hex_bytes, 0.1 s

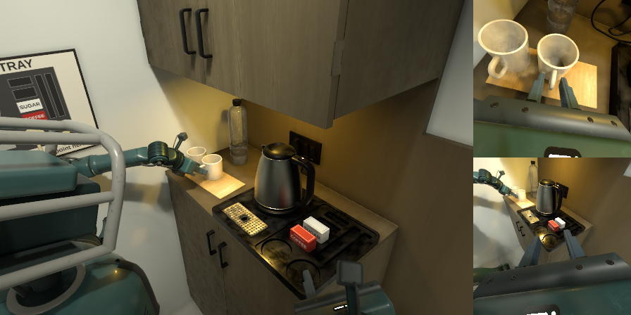R 122 390 310, 5 33 94, 95 -30 5, 46. L -158 567 925, 52 66 54, 72 1 -70, 30. Base. Camera 629, -2 49 87, 100 5 0

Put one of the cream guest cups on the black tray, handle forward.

800800800800800800950800800800800800800FFF800800800
